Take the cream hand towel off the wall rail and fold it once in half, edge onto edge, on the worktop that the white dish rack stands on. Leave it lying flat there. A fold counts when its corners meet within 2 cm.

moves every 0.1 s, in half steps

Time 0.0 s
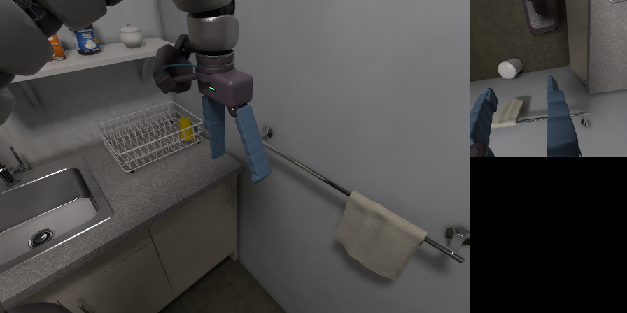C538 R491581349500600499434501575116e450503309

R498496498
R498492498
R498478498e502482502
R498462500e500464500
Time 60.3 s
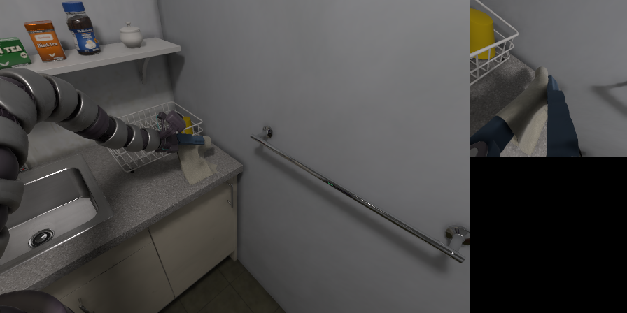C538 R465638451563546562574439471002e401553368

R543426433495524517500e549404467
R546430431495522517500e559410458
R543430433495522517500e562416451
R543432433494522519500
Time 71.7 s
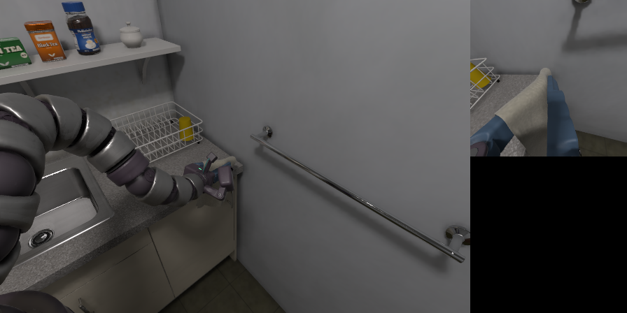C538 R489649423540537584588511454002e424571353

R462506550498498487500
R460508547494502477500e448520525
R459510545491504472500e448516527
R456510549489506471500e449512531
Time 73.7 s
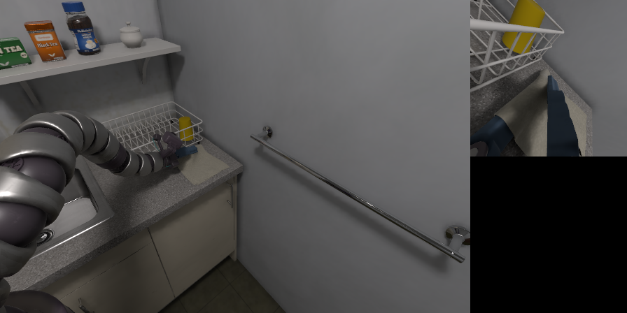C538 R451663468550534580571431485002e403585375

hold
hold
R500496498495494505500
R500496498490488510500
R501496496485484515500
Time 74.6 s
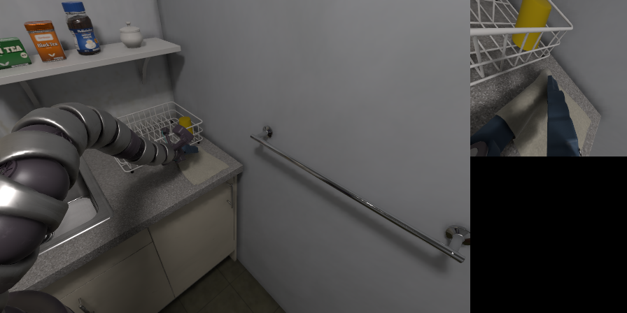C538 R451663469529554579582443509002e417574369

R501502496482480519500
R499502496484480519500
R498502498484478521500
R498498502481476523500
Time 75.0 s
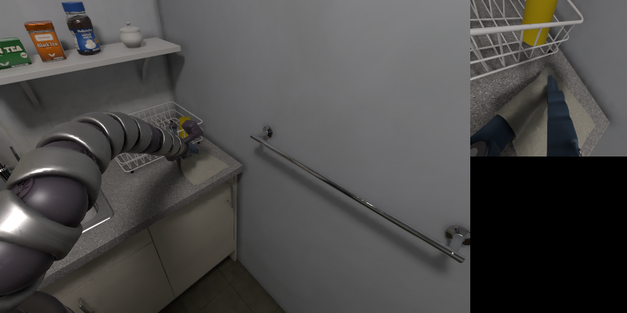C538 R450665468512567573586456526002e433574364

R498496502481474525500e614526491
R502496500483476525500
R500498500483476525500e590528521
R498498500483476525500
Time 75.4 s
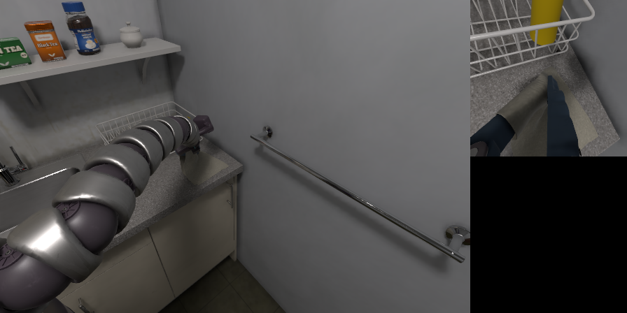C538 R450665468488577563586476545002e453578365

R495496503483478523500
R496498501484482521500e539550542
R500498500487486516500
R501500496492492509500
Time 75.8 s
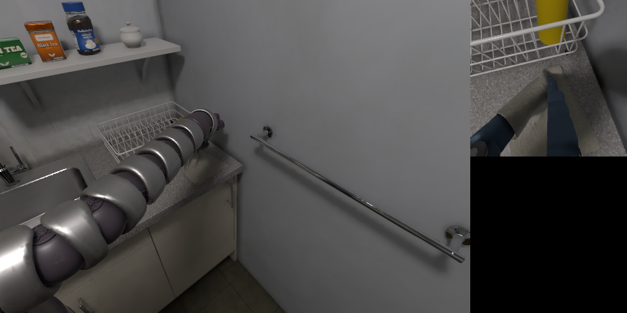C538 R451666469469581550581495558002e462588373

R499502494495496503500e499528514
R497496495
R500494498500500500500
hold
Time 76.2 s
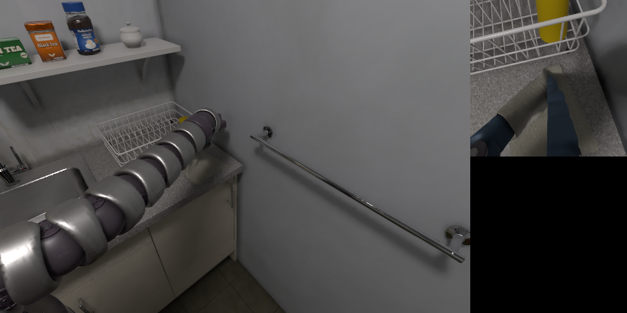C538 R451667468467581548580497560002e462591374

hold
R498492502504504499500
R498490500505510495500
R501490494508516491500
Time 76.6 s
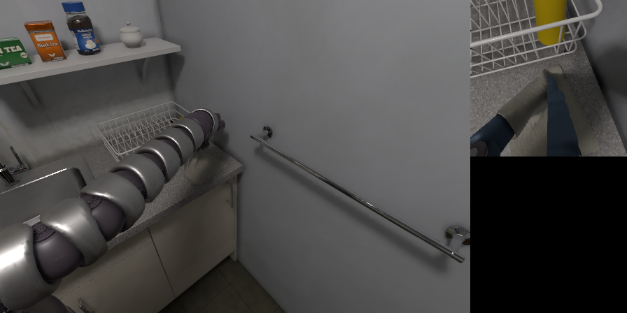C538 R450666469471580552583494556002e461587373

R504490491511524488500
R506490489513528486500
R510488492515532485500
R507488493516532483500
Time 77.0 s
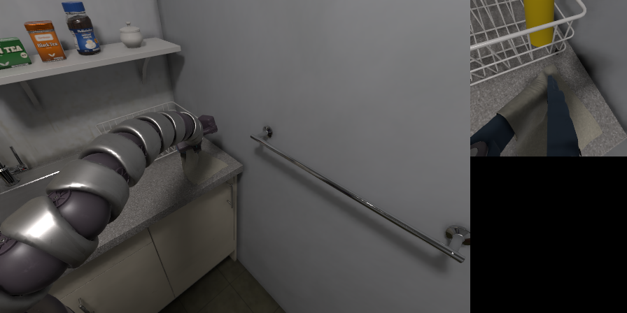C538 R451664469490576565591481536002e452574367

R507486493516532483500
R507484493516532483500
R507484493516532483500
R505482493518534483500
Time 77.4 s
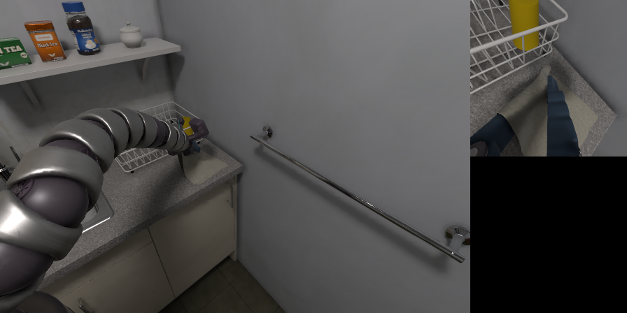C538 R453662468514567573594467512002e434571365

R503480493518534483500
R503476494518534483500
R504476489515536485500
R510464469516536493500
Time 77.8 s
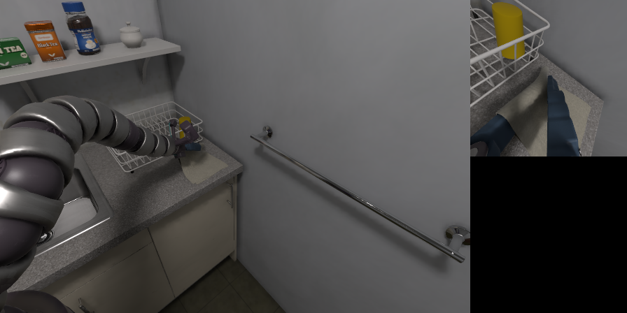C538 R455658466537556574590459486002e416569370

R515444452516534501500
R521422443519534510500
R523418441518532514500e443452467
R528418440517532516500e448454462
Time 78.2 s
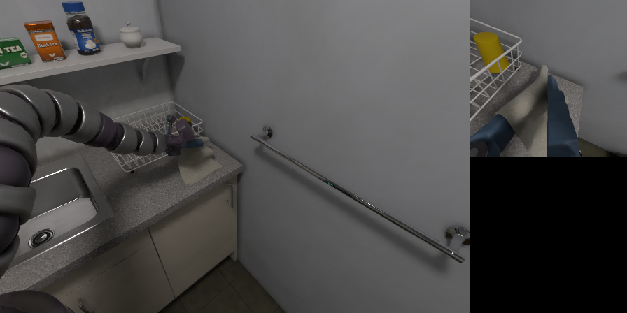C538 R461643455550549571587469461002e402562364

R531418437519532518500
R534418431521532516500
R532418429522530514500
R532418427524528513500
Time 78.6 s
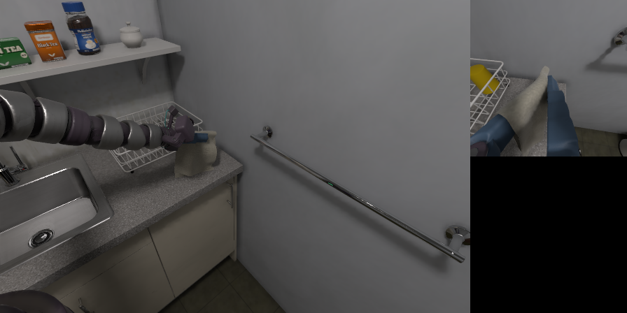C538 R470626440560545566578488438002e391557353

R535422423524528513500
R526436419519524506500
R542436410524530513500
R554450409524528511500e545416488
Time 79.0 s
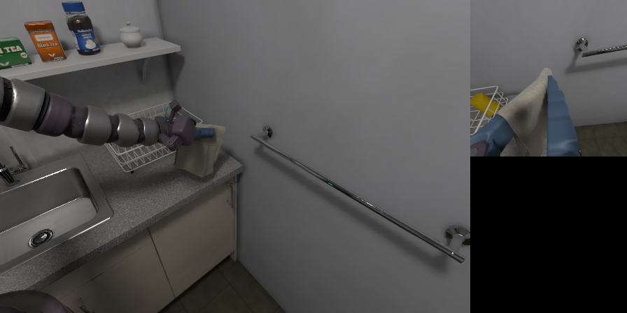C538 R478612425567540563567505426002e388545348

R566464411527526509500
R579490409529524508500
R582518410531518508500
R573538427531512506500
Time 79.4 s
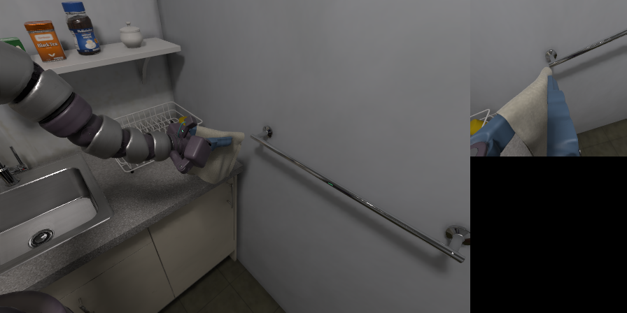C538 R496611408573531561556524420002e407535345

R557548446527506505500
R528560469514490503500
R502564490504474501500e565562502
R480568506498464500500e533576510
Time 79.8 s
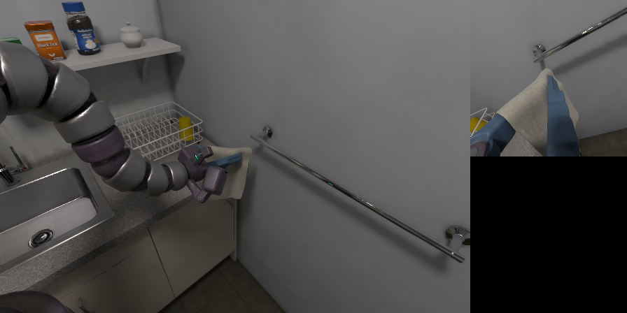C538 R500624403565527571563532429002e425546345

R471576511494462499500
R471574511494466499500
R476564510496470499500
R480546508498476500500
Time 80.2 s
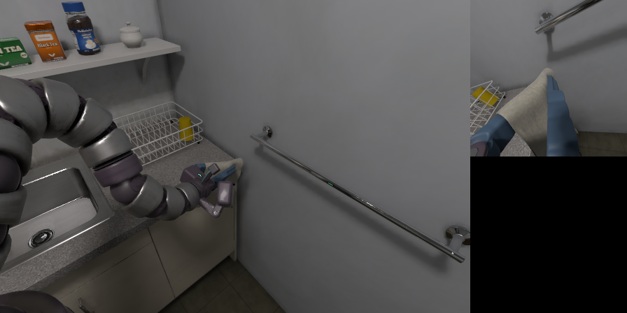C538 R494639406546530584579529446002e428564348

R485532503498484500500
R494512501500492500500
R498500500500496500500
R498496498
